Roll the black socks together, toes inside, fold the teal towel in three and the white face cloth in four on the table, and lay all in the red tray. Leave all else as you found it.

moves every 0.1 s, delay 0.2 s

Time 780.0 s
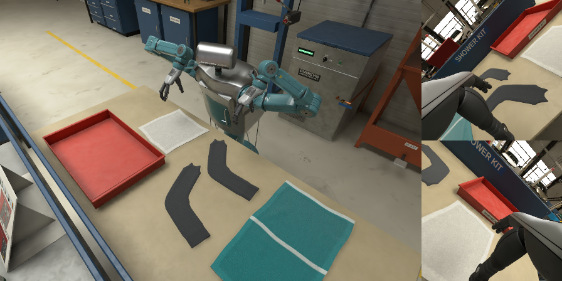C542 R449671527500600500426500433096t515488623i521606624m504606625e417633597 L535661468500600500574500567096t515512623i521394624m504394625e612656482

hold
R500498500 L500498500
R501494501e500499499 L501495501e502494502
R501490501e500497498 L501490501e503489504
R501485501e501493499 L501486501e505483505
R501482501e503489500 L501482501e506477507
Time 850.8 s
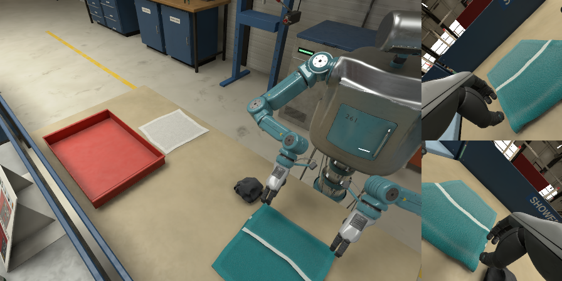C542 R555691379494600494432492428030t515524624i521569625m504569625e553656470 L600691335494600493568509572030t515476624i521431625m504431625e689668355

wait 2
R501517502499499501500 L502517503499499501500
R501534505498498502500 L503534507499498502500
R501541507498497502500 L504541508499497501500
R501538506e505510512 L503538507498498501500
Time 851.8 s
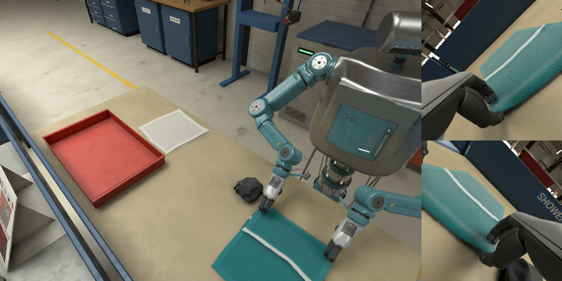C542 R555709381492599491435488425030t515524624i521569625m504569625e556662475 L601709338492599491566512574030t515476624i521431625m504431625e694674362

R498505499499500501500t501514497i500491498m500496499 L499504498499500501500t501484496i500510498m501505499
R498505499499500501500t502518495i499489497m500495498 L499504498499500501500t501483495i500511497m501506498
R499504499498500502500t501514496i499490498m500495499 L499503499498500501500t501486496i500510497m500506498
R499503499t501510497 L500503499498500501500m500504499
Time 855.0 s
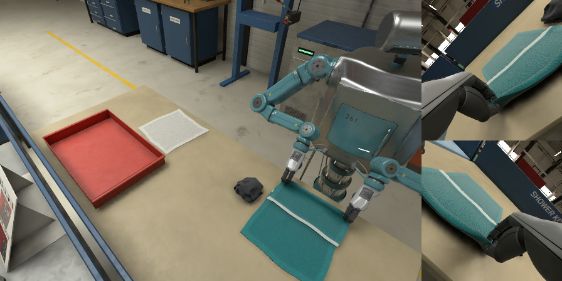C542 R581704411492599491435488425003t515540623i521558625m504558625e561666496 L627704368492599490565513575002t516459622i521442625m505443624e716679373

R473465469505500496500 L473467469505500496500
R470473466505501496500t502514495m501494498 L471473467504501497500e460483478
R467484463504501497500 L468483464504501497500e465481480
R466492461503500497500i500488496 L466492461503500497500e467481484
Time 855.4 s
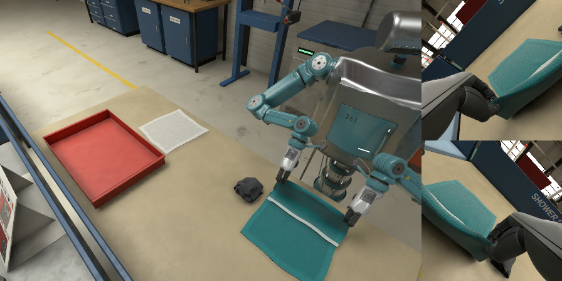C542 R570688399498600498434498425003t515540623i521558625m504558625e554659481 L616688356499600498566502575002t516459622i521442625m505443624e696676364

R466499460502500497500m500494497 L466499461503500497500
R466504461502500498500 L466504462503500498500
R468512465503500498500t501515494i499488495 L469512464503500498500i500511496
R472520469503501497500 L473519468503500498500
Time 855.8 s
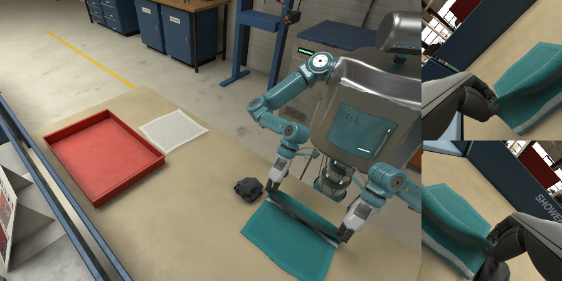C542 R558683384503600504434505425003t515539623i521557625m505558625e552654467 L604683342503600503566495575002t516459623i521442625m505443624e681668357

R475526472503501497500 L476526472503500498500
R478530475503500498500 L479530475502500497500t500487495
R481531479502500498500 L482530478502500497500
R483529482502500499500 L484528481502500498500
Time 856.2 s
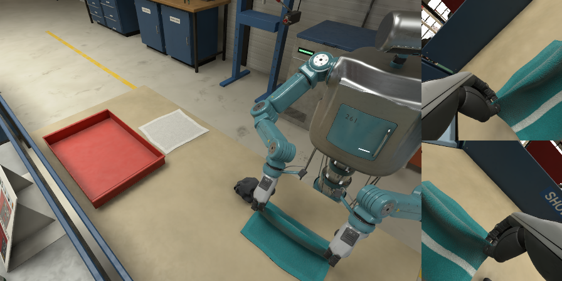C542 R544690368509599510434513426003t515539623i522556625m504557625e555650454 L590691326508599510566487574002t517460623i522443625m505444624e670661355

R487524486502500500500 L488524486
R491520490501500500500 L492520490500500500500
R493518493 L494518492
R493516493500500500500 L493516492500500499500
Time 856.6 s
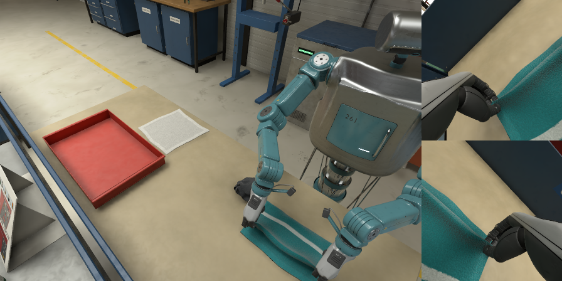C542 R537702360512598514434518427003t515539623i522556625m504557625e561648443 L583702319512598514566482573002t517460623i522443625m505444624e661655356

R494510494t501511496i499492497m500496498 L494510494t500491497i499508497m500502499
R495504495t500501499i499499499m500500499 L495503495t499501500i499501499m500498500
R496501495t500491501i499508500m500507500 L496501495t498511502i499493501m500492501
R496500495t500494501i500503500m500503500 L496500495t498508502i500496501m500495501
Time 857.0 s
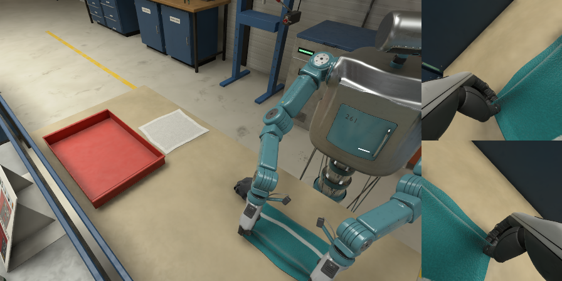C542 R534708357513598514435519427003t515539623i522556625m504557625e565646437 L580708315513598515566480573002t517460623i522442625m505444624e656651357

R496501495t500489501i500509500m500508501 L496500495t499513501i500491501m500492501
R495498496t500489500i500509500m500509500 L496497496499500501500t500511500i500491500m500492500
R498485498497500502500t500491500m500508500 L498486498497500503500t500508500i500493500
R501472501495500505500t500496500 L501473500495500505500
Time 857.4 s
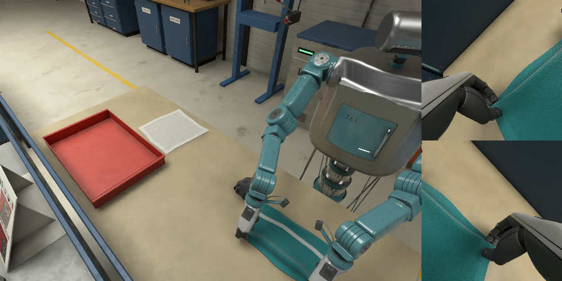C542 R532708355513598514434519427016t515532624i521562625m504562625e567643433 L579708313513598514566481573017t515469625i521437626m504437625e652647358

R509472510495500505500t500499500e476513534 L508472509495500505500i500499500
R518479520496500504500e478515539 L517479518496500504500
R527487530497500503500e482519542 L525487526497500502500m500499500
R535491537497501502500e487519544 L531491534498501502500e539528501
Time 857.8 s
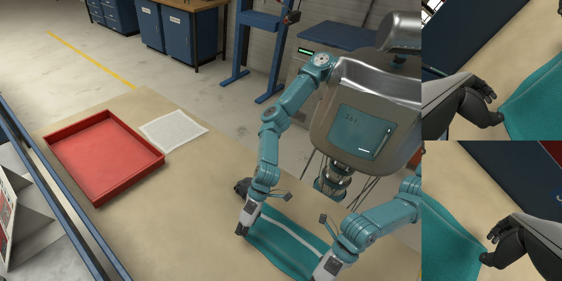C542 R533699356507599508434511426032t515523624i521570625m504570625e561646441 L579699314507599508567489574032t515477624i521430626m504430625e659652356

R540493542498501501500 L536493539498501502500e541526503
R541494544498500501500 L537494541498500502500
R541494544498500501500t500499500i500501500m500501500 L537494541498500501500
R541494544499500502500 L537494540498500501500
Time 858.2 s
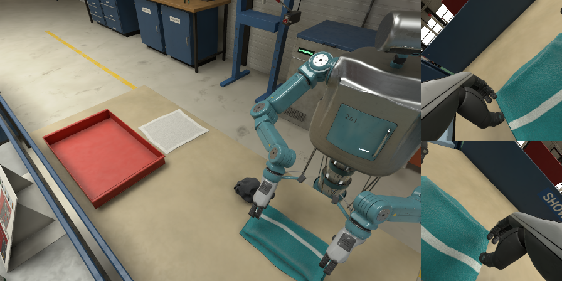C542 R546694370503600503433504426032t515523624i521570625m504570625e555653460 L591694327503600503567496574033t515477625i521430626m504429625e676665356

R541494543499500502500 L537494540498500501500
R541494543499500502500 L536494540499500501500
R540494543499500501500e503507522 L536494540499500501500t500501500i500499500
R539494541499501501500e504507518 L537495540498500501500
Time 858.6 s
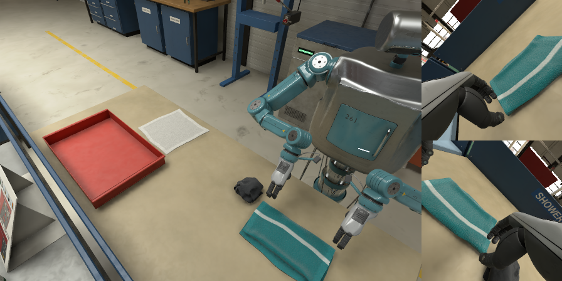C542 R564691389499600500433499426033t515523624i521571625m504571625e555659475 L607691344499600499567501574033t515477625i521430626m504429625e691673361

R531496533499501501500 L530496533498500501500
R516498517 L515498517
hold
hold
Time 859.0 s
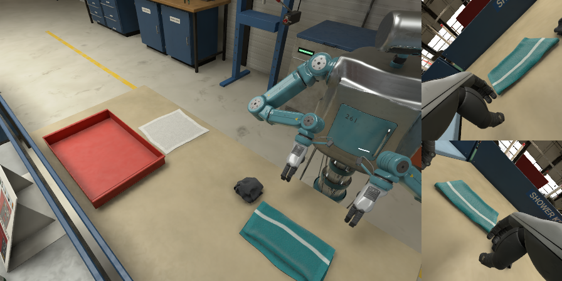C542 R580688406497600496432495427034t515523624i521571625m504571625e557662483 L622688360496600496567505574034t515478625i521429626m504429625e702677366

hold
R501500500 B500499500
B500495500
L500500500 B500489500
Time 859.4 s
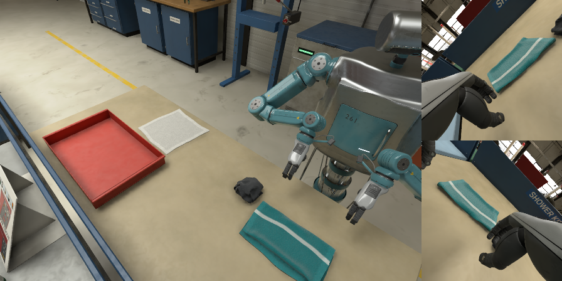C542 R580688407497600497432496427034t515523624i521571625m504571625e557663483 L622688361497600496567505574034t515478625i521429626m504429625e703677367

B499483499
B498477499
B498472499
B498467499
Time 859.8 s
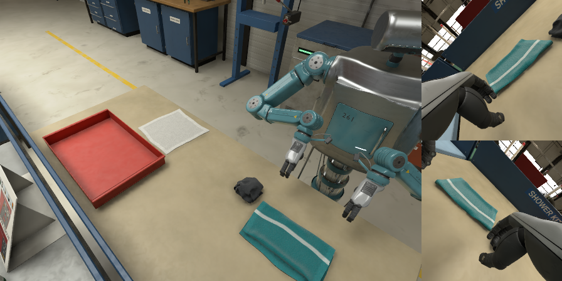C542 R578688409497600497432496427034t515523624i521571625m504571625e554663486 L620688364497600497567505574034t515478625i521429626m504429625e699677370

B498461499
B498456499
B497452499
B497449499
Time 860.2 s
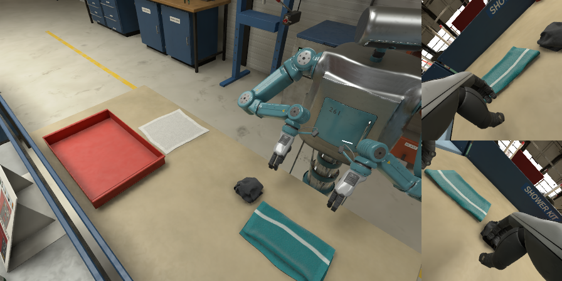C542 R569688419497600497432496427034t515523624i521571625m504571625e544663498 L611688374497600497568505573034t515478625i521429626m504429625e689677380

B497445499
B496441498
B496437498
B496435498
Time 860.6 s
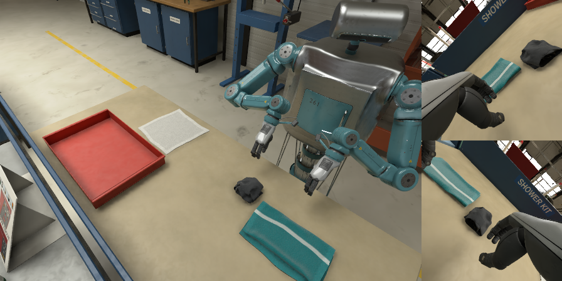C542 R551688438497600497432496427034t515523624i521571625m504571625e528663514 L593688392497600497568505573034t515478625i521429626m504429625e673677397

B496433498
B496431498
B496430498
B496430498
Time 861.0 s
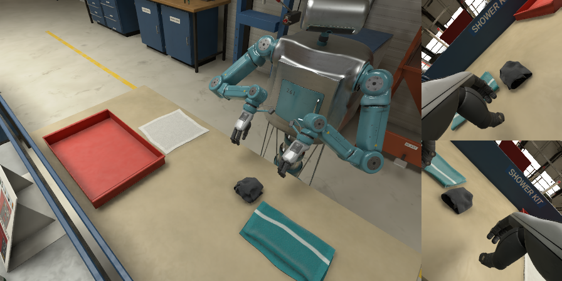C542 R531688460497600497431496428034t515523624i521571625m504571625e508663537 L572688414497600497568505573034t515478625i521429626m504429625e652677418

B496430499
B496430499
B496430498
B496431498
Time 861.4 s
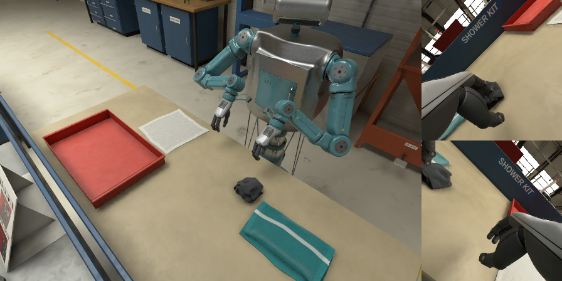C542 R508688484497600497431496428034t515523624i521571625m504571625e486663560 L550688437497600496569505572034t515478625i521429626m504429625e630677441

B496433498
B496435498
B496438498
B497442499
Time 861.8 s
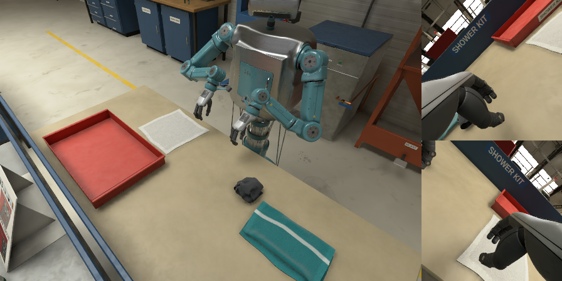C542 R487688507497600497430496428034t515523624i521571625m504571625e465663584 L528688461497600496569505572034t515478625i521429626m504429625e608677464

B497445499
B497448499
B497453498
B497458498
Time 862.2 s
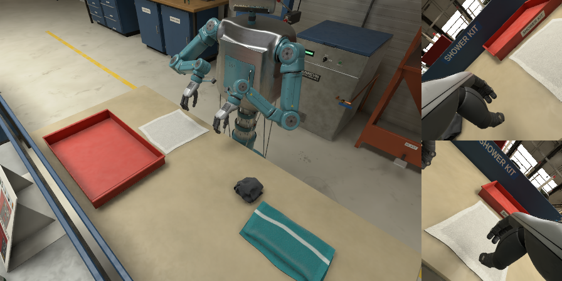C542 R468688527497600497430496429034t515523624i521571625m504571625e447663604 L509688480497600496570505572034t515478625i521429626m504429625e589677483

B498462499
B498467500
B498473500
B499478499
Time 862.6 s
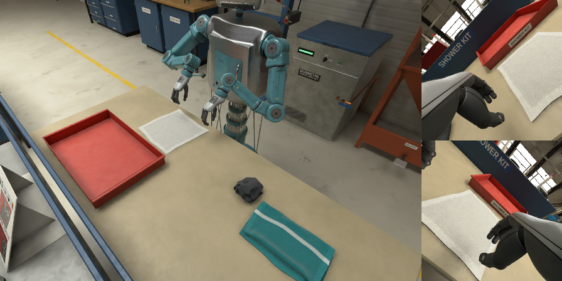C542 R455688542497600497430496429034t515523624i521571625m504571625e434663619 L496688495497600496570505571034t515478625i521429626m504429625e576677498

B500484499
B500490500
B499495500
hold
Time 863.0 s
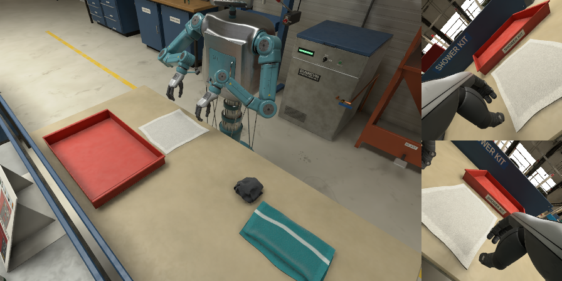C542 R448688550497600497430496429034t515523624i521571625m504571625e427663627 L488688503497600496570505571034t515478625i521429626m504429625e569677505

hold
hold
hold
hold
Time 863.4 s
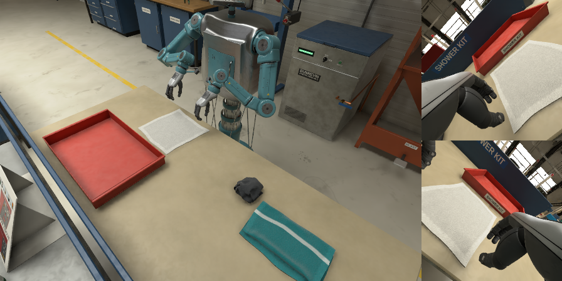C542 R447688551497600497430496429034t515523624i521571625m504571625e426663628 L488688504497600497570505571034t515478625i521429626m504429625e568677506

R504519498500502500500 L501519502500502500500
R507538496500504500500 L501538503500504500500
R509545495500504500500 L502546504500505500500
R509543495500503501500 L502543504500504500500
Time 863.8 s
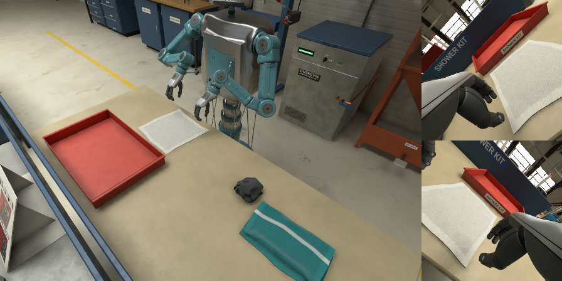C542 R448691551497600497429496430034t515523624i521571625m504571625e428664628 L488691504497600497571505571034t515478625i521429626m504429625e570678507

R506534497500502501500e510508502 L502534503500503500500
R502523499499501500500t500502500i500498500m500498500e504503503 L501523501t500497500i500503500m500503500
R499511499i500499500m500499500 L500512499500500501500t501496500m500501500
R499504499t501507499i500496500m500498500 L499505499500500501500t501490498i500507498m500503499
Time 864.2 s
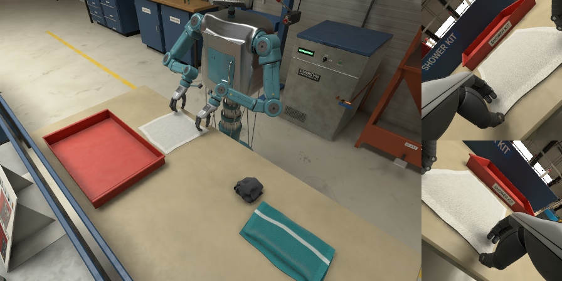C542 R451709549496600498426496433034t515523624i521571625m504571625e434670629 L488709506497600497575504566034t515478625i521429626m504429625e579679511

R498505499500500501500t501514497i500492498m500496499 L498505498t502482496i500511497m500505499
R497505499t502519495i500489497m500495498 L498505498499500500500t502480495i500511497m500505499
R498504499500500501500t501515496i500490497m500495499 L498504498499500501500m500504499
R499503500 L499503499t501492498i500506499m500503500
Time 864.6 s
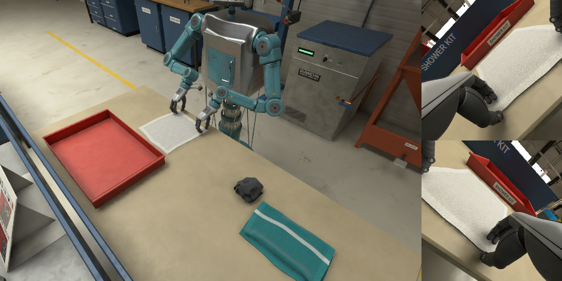C542 R451711548496600496425494434025t515528623i521567625m504568624e434670630 L488711505496600497575505566021t515470623i521435624m504433624e580679511

R499502499500500500500t500505499i500495499m500497500 L499502499500500500500m500503500
R498502499499500500500 L499503499499500500500t500494498i499506499m500503500
R498502499499500501500t500505499i500496499m500498500 L499503498t500493498i499506499m500503500
R498502499i500495500m500498501 L499502498500500500500i500506498m500503500
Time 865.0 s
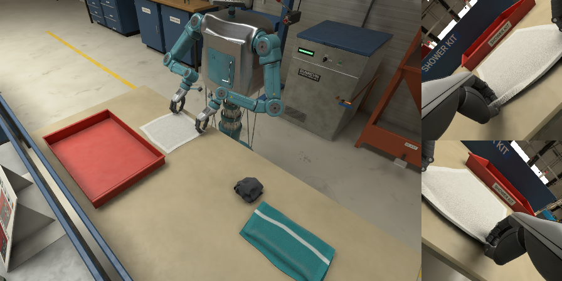C542 R450712547494600495425493434006t516541620i521560623m504563623e434670630 L487711505494600495575508566005t516460621i521441623m505438623e580679511

R498501499t500506499m500498501 L499502498t500492497i500507498m500503500
R499500500t500507498i499494499m500498500 L499501499500499500500t500491497m500503500
R499499501t500509497i499494498m500497500 L500499499
R500498501i499493498 L501498501i500507498
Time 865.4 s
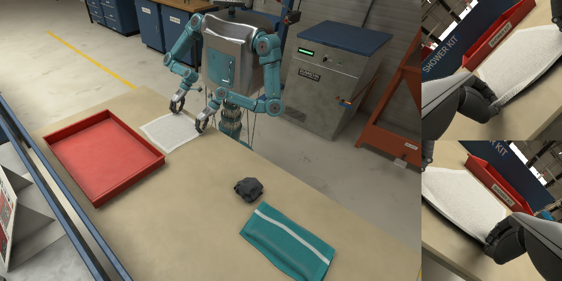C542 R449711547493600494425491434004t517540621i521558623m504560623e434670630 L487711504493600494575509565004t516460622i521442623m505440623e580679511

R506494506i500493498m500497500 L507494506t500490497i500508498m500503500
R514490513t501509497m500497500 L514490512m500503499e510498500
R522490520t501510497i500492498 L522490519i499509497m500503499e517497502
R525492522 L525492522t500489496m500503499
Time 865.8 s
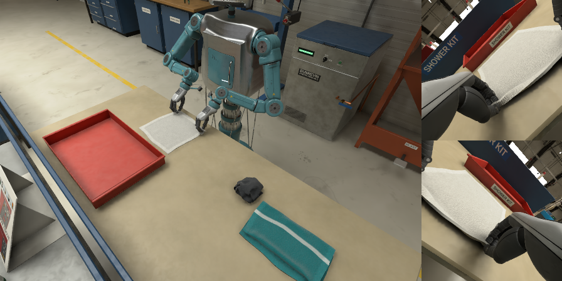C542 R450711547493600494425491434002t516541621i520557624m504558623e434670630 L487711504493600494575509566003t517459622i521442624m505441624e580679512

R517495515t500511496m500497499 L517496515
Ri500491497 Lm500503499
Rt501512496m500497499 Li500510497m500503499
L499500499
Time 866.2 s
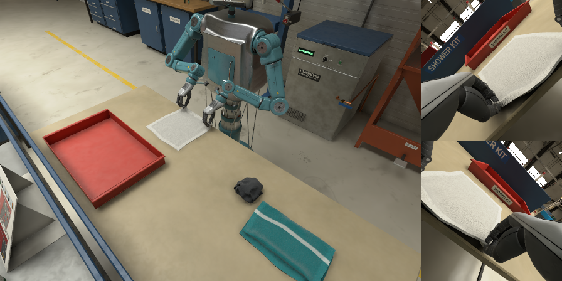C542 R459707556493600494425491434001t516541622i521557624m504557624e437672633 L496707513493600494575509566002t516459622i521442624m504442624e587678513

Ri499490497 Lm500503499
Rt500512495i499490496m500496499 Lt501488496
Ri499489496 Li499510496m500504499
R492490492501500499500t500513495 L493490493501500499500
